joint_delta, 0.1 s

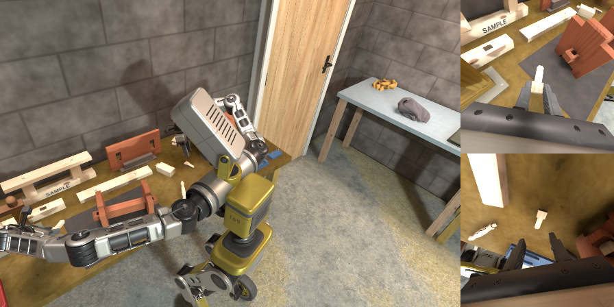R joints 108 36 -122 84 -60 87 7, 441 -222 91, -34 -1 -94, 49 -85 -17, 47. L joints 96 66 -118 48 -27 79 -100, 496 471 101, 27 -66 -71, -93 -37 0, 23. Torso joints 356. Base. Camera -378 658 1084, 41 -65 -63, -80 -59 8

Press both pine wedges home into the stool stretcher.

R493477493456526526563500 L500500500500500500500477 B500500500
